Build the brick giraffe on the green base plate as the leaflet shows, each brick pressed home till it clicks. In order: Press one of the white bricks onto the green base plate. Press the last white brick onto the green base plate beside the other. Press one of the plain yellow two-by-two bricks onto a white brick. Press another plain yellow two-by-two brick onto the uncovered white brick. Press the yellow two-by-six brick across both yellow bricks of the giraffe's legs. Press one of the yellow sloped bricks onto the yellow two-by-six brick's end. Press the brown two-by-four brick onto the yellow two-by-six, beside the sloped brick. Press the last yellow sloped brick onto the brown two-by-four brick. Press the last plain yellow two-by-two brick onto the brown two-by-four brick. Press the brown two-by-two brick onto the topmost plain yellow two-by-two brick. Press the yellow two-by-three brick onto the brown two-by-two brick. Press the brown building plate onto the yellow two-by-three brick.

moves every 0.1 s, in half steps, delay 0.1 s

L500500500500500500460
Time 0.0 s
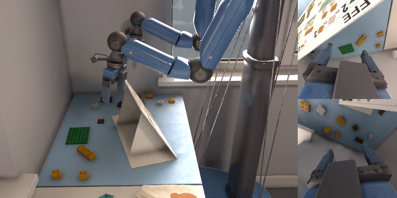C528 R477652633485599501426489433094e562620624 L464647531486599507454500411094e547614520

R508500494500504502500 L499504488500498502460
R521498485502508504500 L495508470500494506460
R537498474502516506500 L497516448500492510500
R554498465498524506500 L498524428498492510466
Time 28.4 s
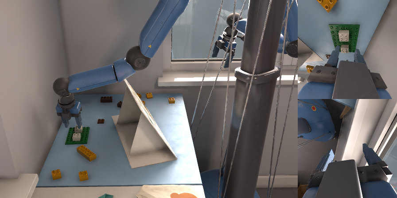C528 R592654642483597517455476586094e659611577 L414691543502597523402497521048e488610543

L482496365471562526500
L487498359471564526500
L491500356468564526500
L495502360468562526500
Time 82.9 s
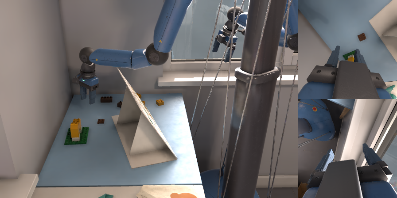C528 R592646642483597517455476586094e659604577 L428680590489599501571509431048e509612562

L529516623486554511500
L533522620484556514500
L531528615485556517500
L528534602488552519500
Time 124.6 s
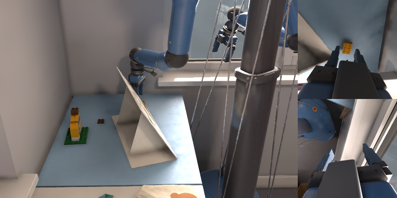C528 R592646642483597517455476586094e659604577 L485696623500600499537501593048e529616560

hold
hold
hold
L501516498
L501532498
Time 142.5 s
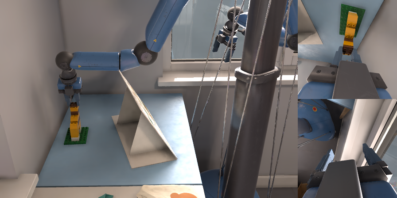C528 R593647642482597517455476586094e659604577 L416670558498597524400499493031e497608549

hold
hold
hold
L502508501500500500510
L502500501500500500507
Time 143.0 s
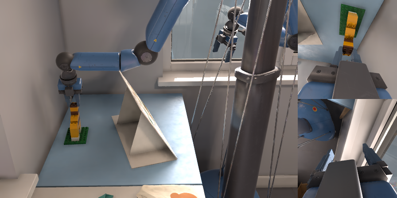C528 R593647642482597517455476586094e659604577 L416671558498597524400499493031e497608549

L500500500
hold
hold
hold
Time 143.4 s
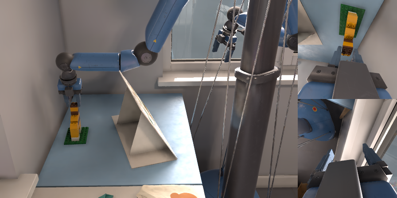C528 R592646642483597517455476586094e659604577 L416671558498597524400500493038e497608549

hold
L500498500
hold
hold
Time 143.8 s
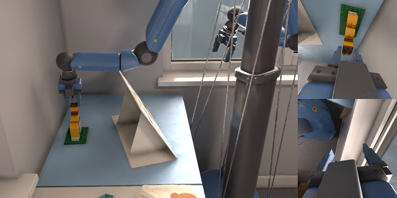C528 R592646642483597517455476586094e659604577 L416670558498597524400500493038e497608549

L500484500498500499537
L503468499497500501500
L508468497493498510500
L518474496487496516500
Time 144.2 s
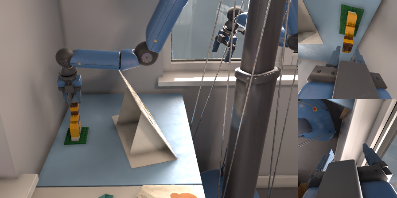C528 R592646642483597517455476586094e659604577 L417665558495598521400496492059e500609550

L533470497483494520500
L547466495479492523500
L562466494479490523500
L568466490481490524500
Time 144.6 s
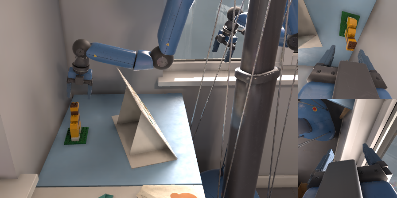C528 R592646642483597517455476586094e659604577 L425659557480598508402481489075e513614552

L561470491486492518500
L550476494492492512500
L533486497
L519494498497498501500
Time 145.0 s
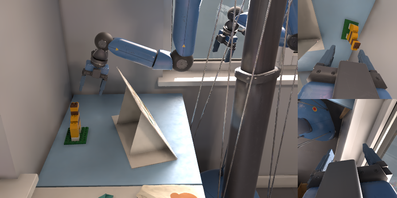C528 R593646642483597517455476586094e659604577 L438653555468595498407468485075e534616552

hold
L502500501500498500500
L500500500
hold
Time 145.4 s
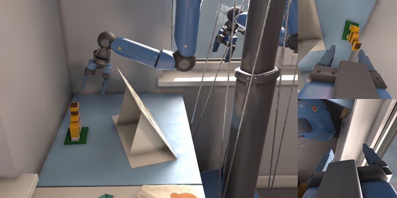C528 R592646642483597517455476586094e659604577 L439653555468595497407468484075e535616552

hold
hold
hold
L500500500
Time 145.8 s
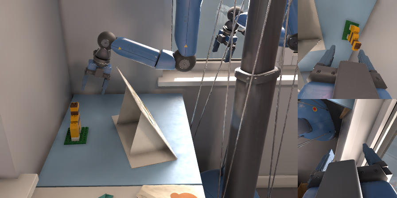C528 R592646642483597517455476586094e659604577 L439653555468595497407468484075e535616552

hold
hold
hold
hold
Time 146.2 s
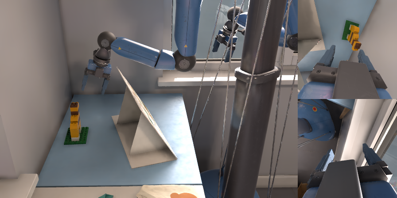C528 R592646642483597517455476586094e659604577 L439653555468595497407468484075e535616552

done
